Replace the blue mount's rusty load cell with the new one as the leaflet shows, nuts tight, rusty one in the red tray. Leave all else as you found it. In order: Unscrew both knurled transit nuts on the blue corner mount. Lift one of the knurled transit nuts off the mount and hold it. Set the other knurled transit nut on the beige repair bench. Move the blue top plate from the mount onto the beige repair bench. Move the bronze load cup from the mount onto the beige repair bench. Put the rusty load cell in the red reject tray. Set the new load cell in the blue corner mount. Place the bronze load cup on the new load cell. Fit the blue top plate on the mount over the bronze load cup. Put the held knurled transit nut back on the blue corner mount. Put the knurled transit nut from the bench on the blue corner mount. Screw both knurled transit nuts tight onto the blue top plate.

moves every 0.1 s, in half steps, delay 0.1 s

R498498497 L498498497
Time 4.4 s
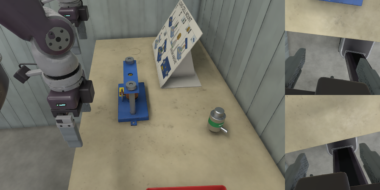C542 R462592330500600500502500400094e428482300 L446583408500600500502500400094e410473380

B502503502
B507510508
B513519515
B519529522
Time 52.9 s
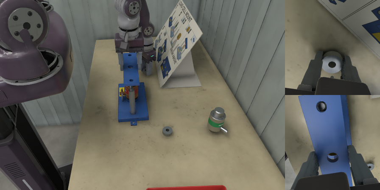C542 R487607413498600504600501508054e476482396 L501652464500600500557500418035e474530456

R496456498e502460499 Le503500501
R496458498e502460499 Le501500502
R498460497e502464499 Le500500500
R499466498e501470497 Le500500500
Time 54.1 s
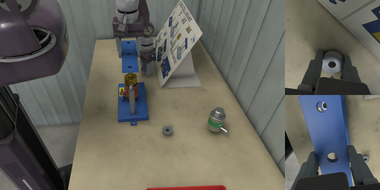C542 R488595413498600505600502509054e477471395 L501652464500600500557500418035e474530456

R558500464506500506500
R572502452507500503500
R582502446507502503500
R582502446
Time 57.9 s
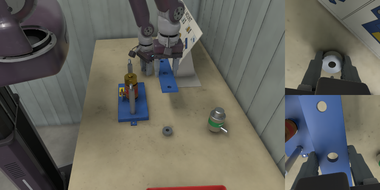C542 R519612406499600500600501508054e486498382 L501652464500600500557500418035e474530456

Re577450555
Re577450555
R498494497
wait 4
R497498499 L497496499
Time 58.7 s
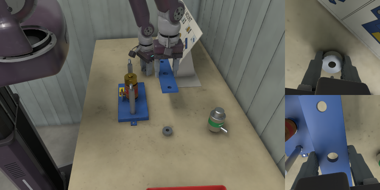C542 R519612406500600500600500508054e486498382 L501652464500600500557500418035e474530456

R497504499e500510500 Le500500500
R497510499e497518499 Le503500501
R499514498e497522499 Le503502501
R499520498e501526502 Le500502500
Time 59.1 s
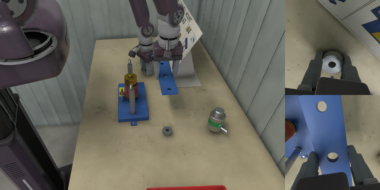C542 R519615406500600500600500508054e486501382 L501652464500600500557500418035e475530456

R497524499e502528503 Le500502500
R497520499e502522503 L497496499e497502499
R497508499e501512502 Le497502499
R499498498e500504500 Le500502500
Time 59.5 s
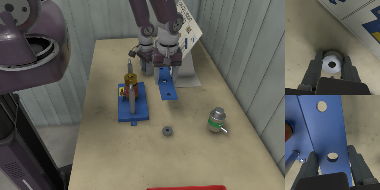C542 R519620406499600500600501508054e487506383 L501651464500600500557500418035e474529456

R497496499e500508500
R497500499
hold
hold
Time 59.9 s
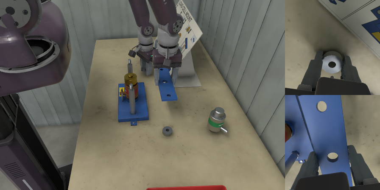C542 R519621406500600500600500508054e486507382 L501651464500600500557500418035e474529456

hold
hold
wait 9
R497514499
R497534499
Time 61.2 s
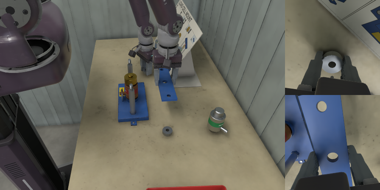C542 R519623406500600500600500508054e487509383 L501651464500600500557500418035e474530456

R496544498502500499500
R499542498
R496542498502500499500
R497542499
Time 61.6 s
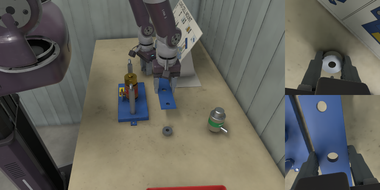C542 R519632406500600501600500508054e488515384 L501651464500600500557500418035e474530456

R497540499502500499500
R499540498
R498542497502500499500
R496542498
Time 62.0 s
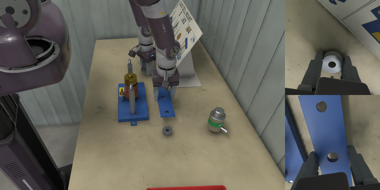C542 R519643406500600502600500508054e490524385 L501651464500600500557500418035e474530456

R497534499502500499500
R497524499502500499500
R499514498
R499514498502500499522
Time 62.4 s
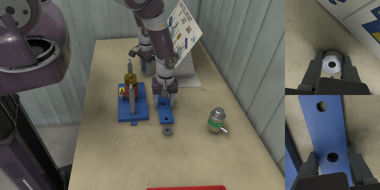C542 R519651406500600503600500508054e491532385 L501651464500600500557500418035e474530456

hold
hold
hold
hold
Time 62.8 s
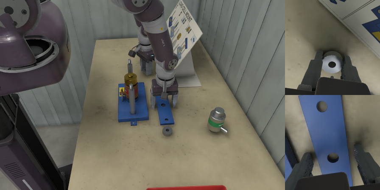C542 R519652406501600503600499508076e491534385 L501651464500600500557500418035e474530456

hold
hold
R496466498496500501500
R494430499494500502500
R491406501496500501500
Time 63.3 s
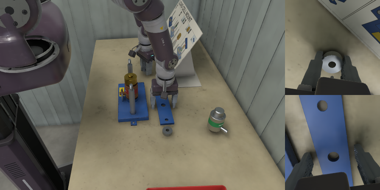C542 R519648406500600502600500508076e491528385 L501651464500600500557500418035e474530456

R482398502498500501496
R479394504
R477396505
R479408504
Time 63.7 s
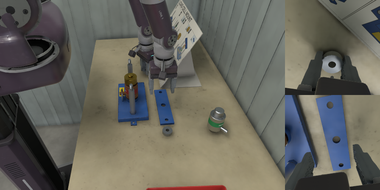C542 R516630407501600501600499508072e487513384 L501651464500600500557500418035e474530456

R482426502
R488456501
R496484501498500501500
hold
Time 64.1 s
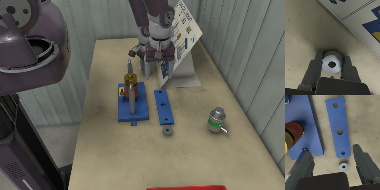C542 R513614408500600501600500508072e482500383 L501651464500600500557500418035e474530456

R499498498
hold
Re496504498
R497496499 L497496499
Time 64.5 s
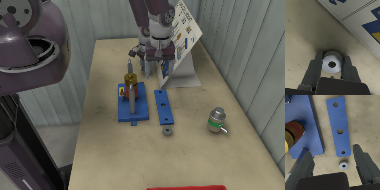C542 R513614408500600500600500508072e482500383 L501651464500600500557500418035e474530456

Re494508494 Le500500500
Re493510493 L499496498e497502499
Re491512494 L499496498e497502499
Re494508494 Le497500499
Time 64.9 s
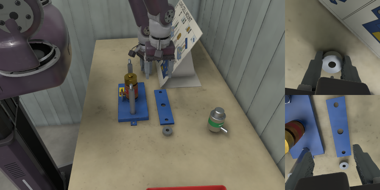C542 R513614408500600500600500508072e480502381 L501651464500600500557500418035e474530456

Re496506498 Le500502500
hold
hold
hold
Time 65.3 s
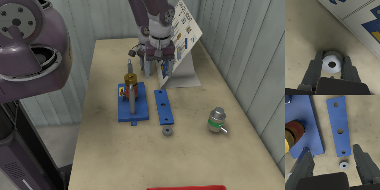C542 R513614408500600500600500508072e479502381 L501651464500600500557500418035e474530456

hold
hold
R499498498
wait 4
Re500502500 Le500502500
Re500504500 Le500502500
Re500504500 Le500502500
hold
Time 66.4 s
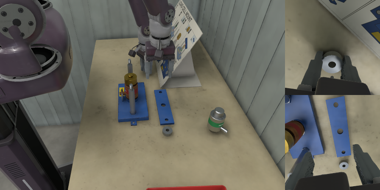C542 R513614408500600500600500508072e479502381 L501651464500600500557500418035e473530456

hold
hold
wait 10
R483472504 L499472498
R467444508 L499446498
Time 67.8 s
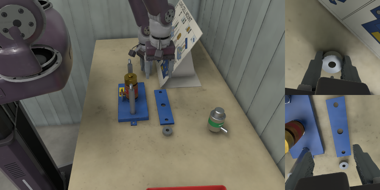C542 R512612408500600500600500508072e478501380 L501649464500600500557500418035e473528456

R449432510 L496432498
R434432513 L496432498
R422444516 L497436499
R415458516 L498444501
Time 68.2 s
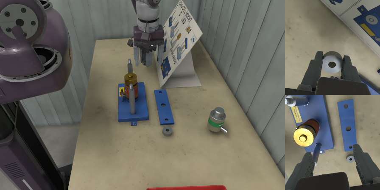C542 R499599411501600500600499508072e467489378 L501635464501600500557500418035e471515455

R422474513 L500466500
R437486510 L499488498
R463494505 L499498498
hold
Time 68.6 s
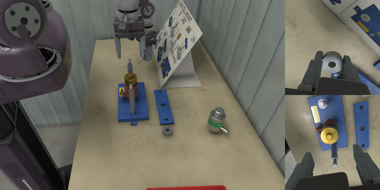C542 R487595413501600500600499508072e459485377 L501631464500600500557500418035e470512455

R494498499
hold
R496500498
R499508498e500512500 L497506499e500510500
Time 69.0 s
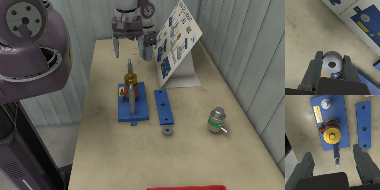C542 R486595413500600500600500508072e459485377 L501631464500600500557500418035e470512455

R499524498e500528500 L499524498e500526500
R499540498e500542500 L499540498e500542500
R499550498e501550502 L499548498e503550501
R497554499e502554503 L499554498e503554501
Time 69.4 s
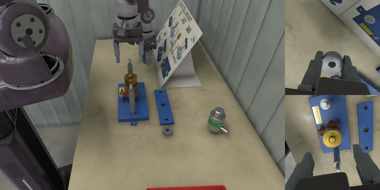C542 R486602413500600500600500508072e459490377 L501638464500600500557500418035e470517455

R497552499e502550503 L499550498e501552502
R499546498e501546502 L499544498e500546500
R499534498e498540497 L497532499e497538499
R499518498e497526495 L497518499e497524499
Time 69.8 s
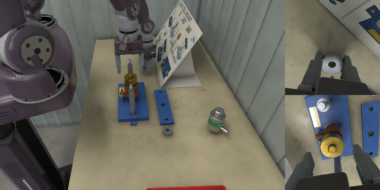C542 R486613413500600500600500508072e460503377 L501649464500600500557500418035e470530455

hold
L499498498
hold
R497500499
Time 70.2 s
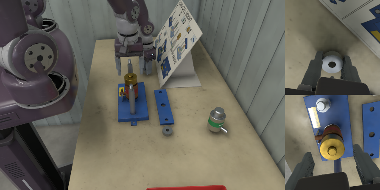C542 R486614413500600500600500508072e459504377 L501650464500600500557500418035e470531455

hold
R497508499
R497520499
R497534499
R499544498
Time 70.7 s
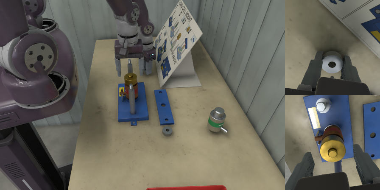C542 R486617414500600500600500508072e461507379 L501650464500600500557500418035e470531455

R498536497
hold
hold
hold
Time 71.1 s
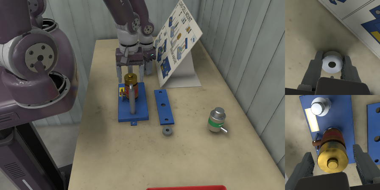C542 R486623413500600500600500508072e462510381 L501650464500600500557500418035e470531455

hold
R499500498500500500460
hold
hold
